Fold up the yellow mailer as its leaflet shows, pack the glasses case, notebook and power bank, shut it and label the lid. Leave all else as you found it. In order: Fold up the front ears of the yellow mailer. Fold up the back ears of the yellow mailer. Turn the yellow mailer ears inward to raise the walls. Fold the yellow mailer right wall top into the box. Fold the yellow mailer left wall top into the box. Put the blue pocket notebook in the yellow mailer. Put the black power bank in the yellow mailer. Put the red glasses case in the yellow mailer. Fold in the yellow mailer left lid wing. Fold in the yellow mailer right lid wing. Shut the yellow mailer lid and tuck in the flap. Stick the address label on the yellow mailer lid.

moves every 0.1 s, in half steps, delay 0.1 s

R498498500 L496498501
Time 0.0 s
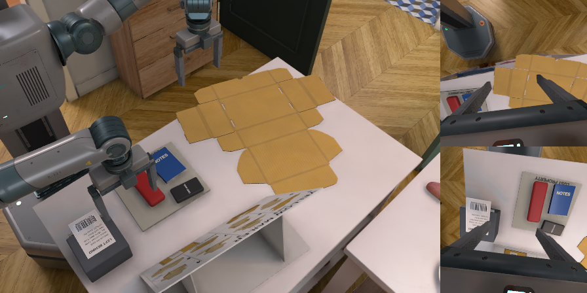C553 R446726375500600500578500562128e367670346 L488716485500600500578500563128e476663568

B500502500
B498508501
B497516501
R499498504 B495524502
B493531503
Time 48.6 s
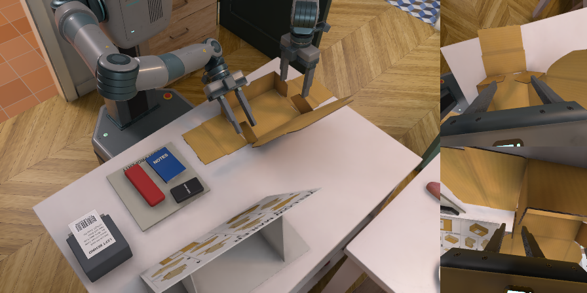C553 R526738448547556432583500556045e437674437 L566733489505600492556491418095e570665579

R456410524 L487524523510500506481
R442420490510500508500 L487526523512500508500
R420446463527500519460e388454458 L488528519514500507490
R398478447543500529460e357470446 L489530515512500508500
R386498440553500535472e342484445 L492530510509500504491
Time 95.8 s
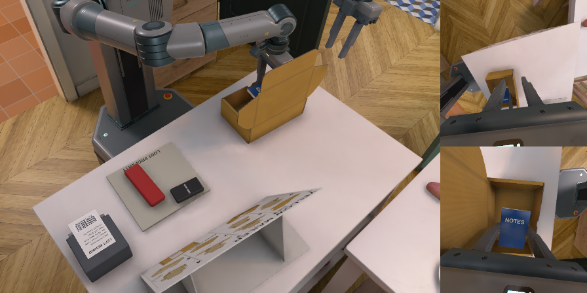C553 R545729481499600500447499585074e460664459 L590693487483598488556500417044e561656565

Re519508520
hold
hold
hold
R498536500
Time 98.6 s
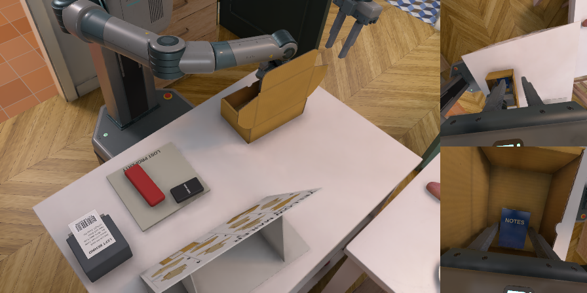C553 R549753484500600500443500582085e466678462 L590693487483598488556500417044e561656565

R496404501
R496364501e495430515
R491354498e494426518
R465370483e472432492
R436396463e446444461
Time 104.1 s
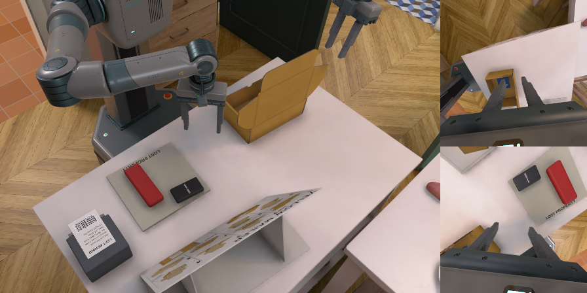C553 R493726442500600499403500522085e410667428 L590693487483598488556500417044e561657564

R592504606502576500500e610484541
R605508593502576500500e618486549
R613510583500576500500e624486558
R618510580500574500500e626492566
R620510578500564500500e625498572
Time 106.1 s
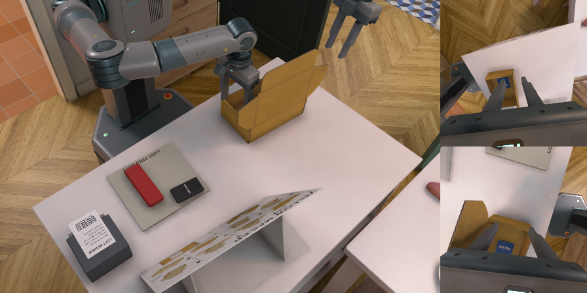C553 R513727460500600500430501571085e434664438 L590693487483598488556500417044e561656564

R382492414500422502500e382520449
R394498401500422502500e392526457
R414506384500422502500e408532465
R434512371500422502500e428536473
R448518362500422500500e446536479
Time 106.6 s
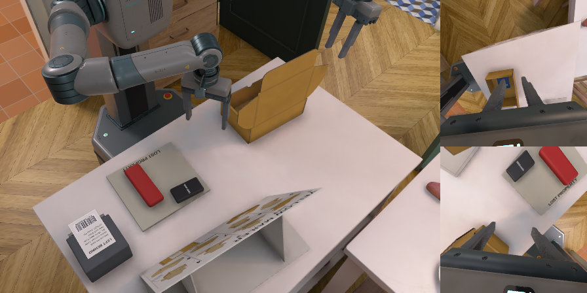C553 R491727439500600500402500522102e407668427 L590693487483598488556500417044e561656564

R456520360500422500500e460532485
R460520357498420500500
R460520357498420500500
R460520357498420500500
R461520365498424498500
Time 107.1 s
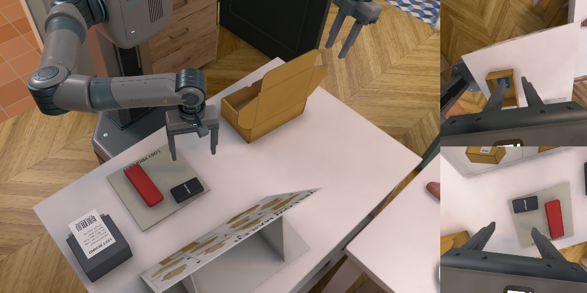C553 R483731411500600501405500469102e400674424 L590693487483598488556500417044e561656564

R471514400498444498500
hold
hold
hold
hold
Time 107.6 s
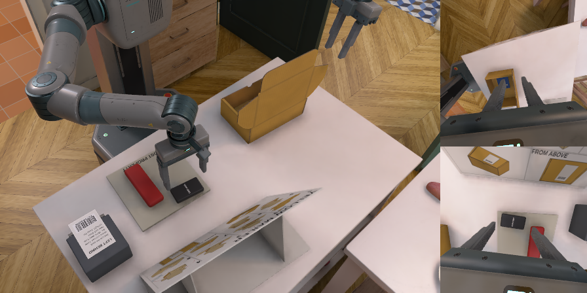C553 R480733399500600501415500448102e399677424 L590693487483598488556500417044e561656565

hold
R500530502
R500560502e503528497
R498588502e503540495
R498594502
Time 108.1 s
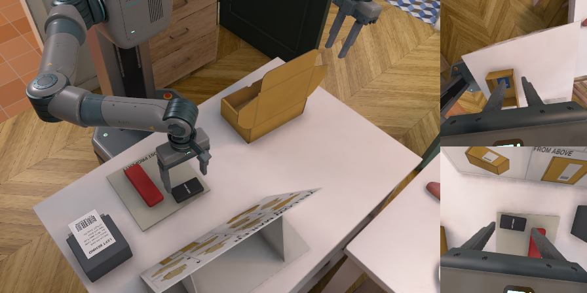C553 R480738398500600500415500447102e398678423 L590693487483598488556500417044e561657564

R498576502
R498554502
R498528502
hold
hold
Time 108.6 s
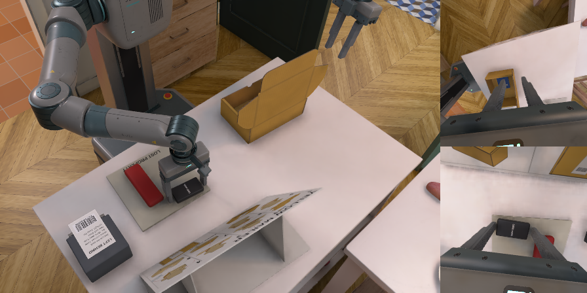C553 R480751398500600500415500447102e398685423 L590693487483598488556500417044e561657564

hold
R500498502500500500480
hold
hold
hold
hold
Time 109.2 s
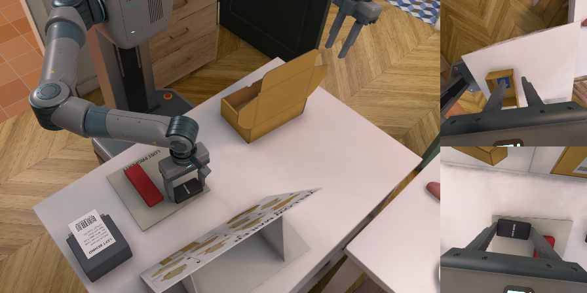C553 R480751398500600500415500447090e398685423 L590693487483598488556500417044e561657564

hold
hold
hold
R501496504
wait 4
R500454502
R501412504
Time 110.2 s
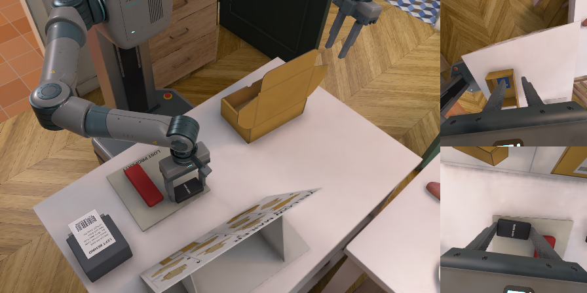C553 R480751399500600500415500447090e398685423 L590693487483598488556500417044e561657564

R504376516e516440509
R506372536500504500500e519434510
R515392568500522500500
R524422597500544500500
R529454621500562502500
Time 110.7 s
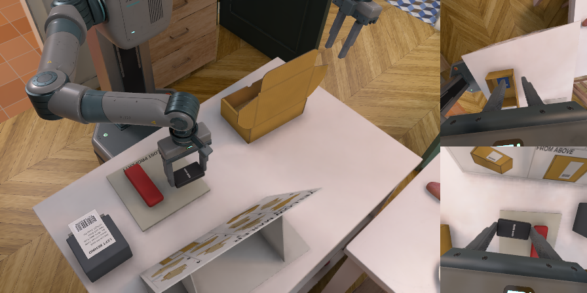C553 R481732403501600500413500450090e399675424 L590693487483598488556500417044e561657564

R534472632500570500500
R536484640502574500500e537480510
R536488642502576500500e544478513
R538492641502576500500e551476515
R543494638502576500500e562478519
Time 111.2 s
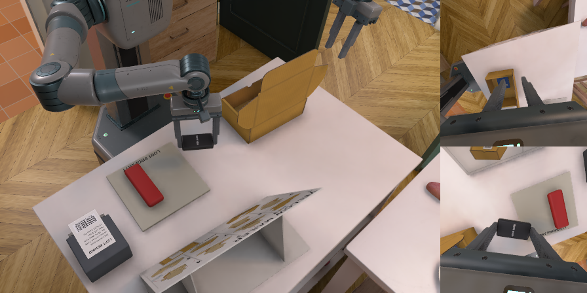C553 R488726427500600499400500492090e403670426 L590693487483598488556500417044e561657564

R558496630502576500500e579480525
R574500621502576500500e596480534
R591504605500576500500
R605506593500576500500
R615508585500576500500
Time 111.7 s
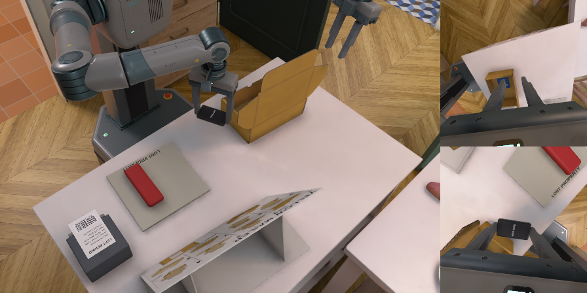C553 R500726451500600500409500542090e418665431 L590693487483598488556500417044e561657564

R618510580500574500500e626494566
R620510578500564498500e625498572
R613510573500550498500e615500574
R584506553500532498500
hold
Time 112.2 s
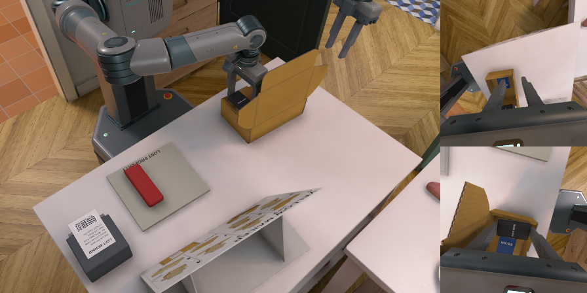C553 R526728468499600500439499579090e445664446 L590693487483598488556500417044e561657564

R517498513
hold
hold
R498498500
hold
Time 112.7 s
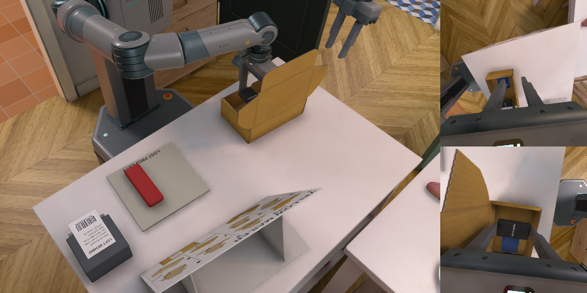C553 R530729470500600500443500582090e448664447 L590693487483598488556500417044e561657564

hold
R496498499
R495498497
hold
R496498499
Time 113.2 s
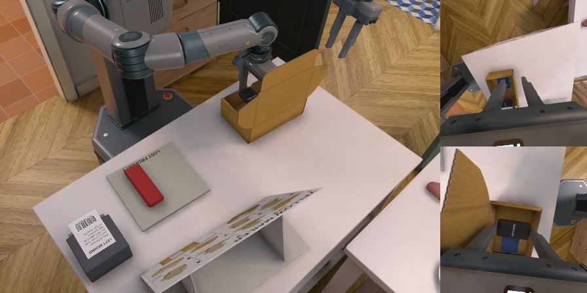C553 R530729470500600500443500582090e447664447 L590693487483598488556500417044e561657564

hold
hold
R496534501
R498572500
R498602498
R498608500e506562488
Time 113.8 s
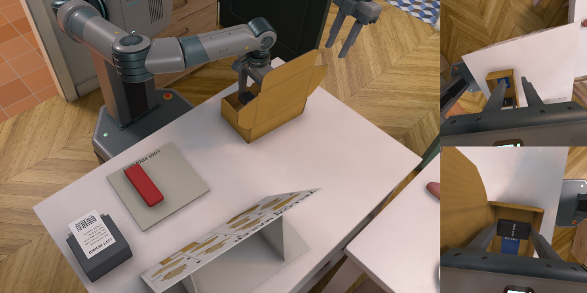C553 R530735470500600500443500582090e448666446 L590693487483598488556500417044e561657564

R496594501e506552492
R496572501
R496548501
R498528500
hold
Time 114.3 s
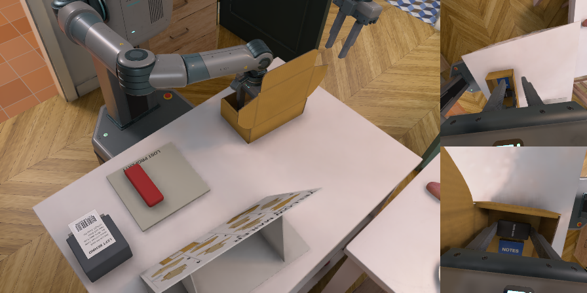C553 R529751470500600500443500582090e448676445 L590693487483598488556500417044e561657565

R498506500500500500510
hold
hold
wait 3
R496450501
R496404501
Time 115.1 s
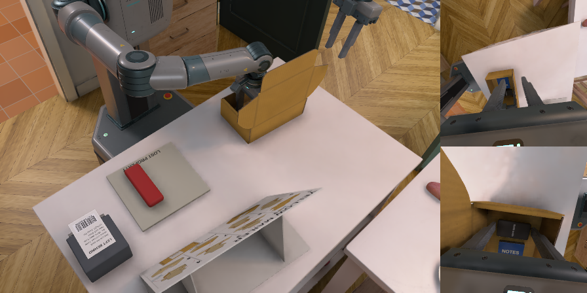C553 R529753470500600500443500582100e449677444 L590693487483598488556500417044e561657564

R498362500e495428513
R491352498e491422514
R465370483e467430497
R434400462500502500500
R401442442500516500500
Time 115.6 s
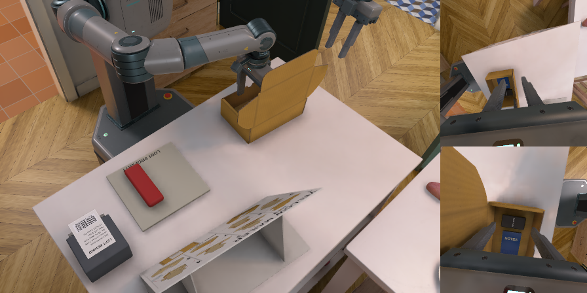C553 R529731469500600500443500582100e446665446 L590693487483598488556500417044e561656565

R379472429500532500467
R368494423500548500500e374494434
R365504420500560500500e369498439
R367508417500568500500e367502446
R370512413502572502500e369508454
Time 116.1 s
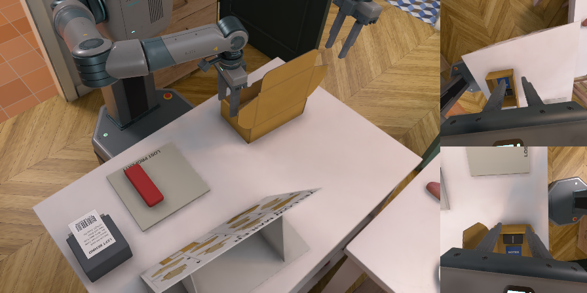C553 R507724456501600499462501592067e424660435 L590693487483598488556500417044e561656564

R376514405502572502500e372512461
R381514400502572502500e378516468
R386516394500572502500e386518475
R388516392500572500500e387520480
R389518392498572500500e392522485
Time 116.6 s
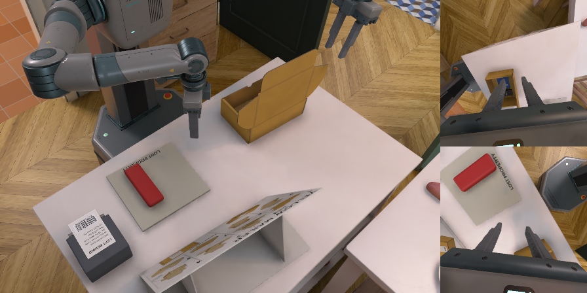C553 R483727438501600500509500600067e398662427 L590693487483598488556500417044e561657564

R389518392500572500500e395526489
R389518392500572502500e400526494
R389518392500572502500e407524498
R389518392498572502500e414524501
R395516397498568500500e423522503
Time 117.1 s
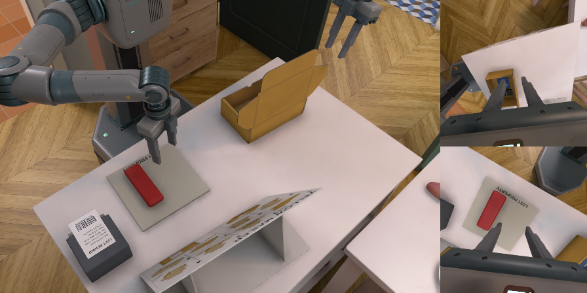C553 R462731416501600501555499584067e377667425 L590693487483598488556500417044e561657564

R422510425498550500500
hold
hold
R495498497
hold
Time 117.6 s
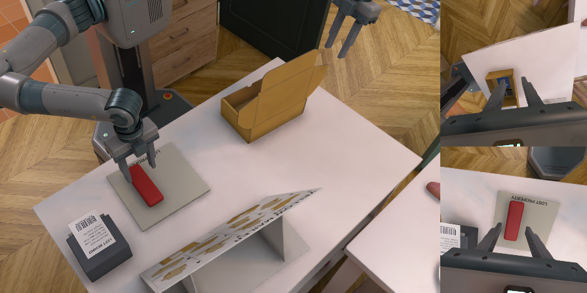C553 R448733403501600500578499563067e365669426 L590693487483598488556500417044e561657564

hold
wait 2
R501498504
R503496505
hold
hold
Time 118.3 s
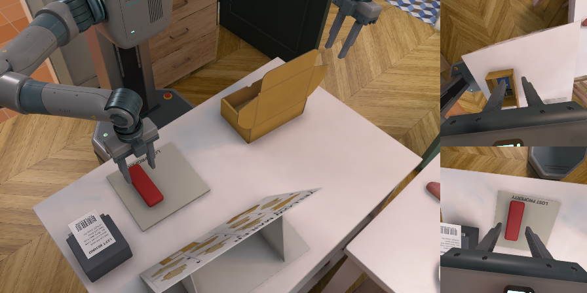C553 R448733403500600500578500562067e365669426 L590693487483598488556500417044e561657564

hold
hold
R499530504500504500500
R499560504500508500500
R499588504
R498592502
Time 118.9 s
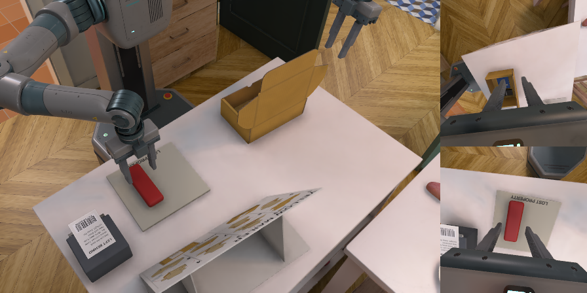C553 R448737403500600500579500561067e366671425 L590693487483598488556500417044e561656564

R498576502e507528494
R498554502
hold
R499512504500500500479
hold
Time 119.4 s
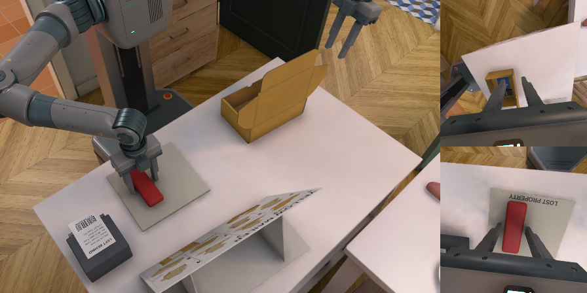C553 R448751403500600500580500560067e366676424 L590693487483598488556500417044e561657564

R500500502
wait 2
R500500502500500500493
R500492502500500500504
R500454502
R501410504
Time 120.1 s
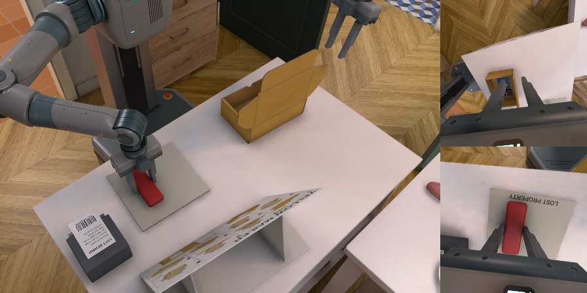C553 R448751403500600500580500560051e366676424 L590693487483598488556500417044e561657564

R511376514
R525368531500498500500e528440508
R552394556500488500500
R575426577500476500500
R591458596500462500500
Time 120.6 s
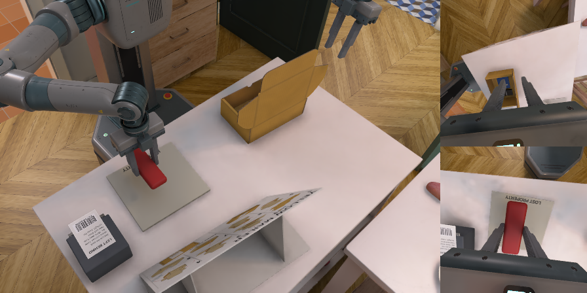C553 R453730408500600500579500562051e368668426 L590693487483598488556500417044e561657564

R599476603500450500500
R602486608500442500500e603480501
R603490610500438500500e608480506
R603492610500436500500e611482510
R604492608500436500500e614488513
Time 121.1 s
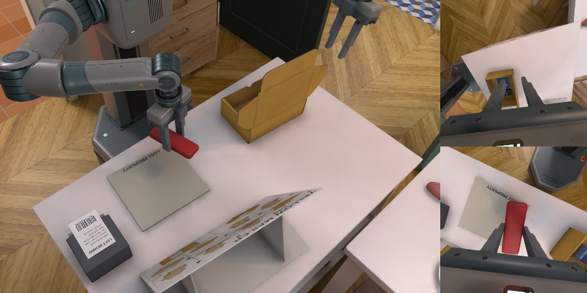C553 R472726427500600500553500585051e385663426 L590693487483598488556500417044e561656564

R604494608500436500500e619490518
R606494605502438500500e622494524
R609496602502438500500e625498529
R614498597500438498500e627502535
R617502592500438498500e632508542
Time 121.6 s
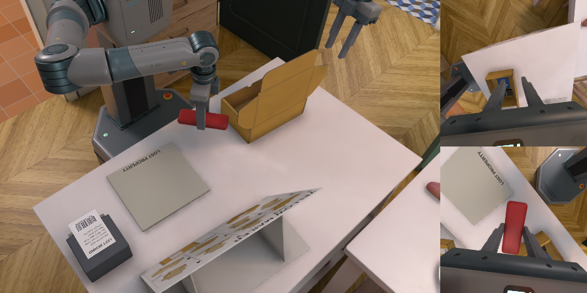C553 R493725447499600500513500599051e408660429 L590693487483598488556500417044e561657564

R620506588500436498500e632512548
R621508583500436498500e634514556
R623508581500436498500e631518563
R625508581500438498500e631520571
R623508581500440498500e628522578
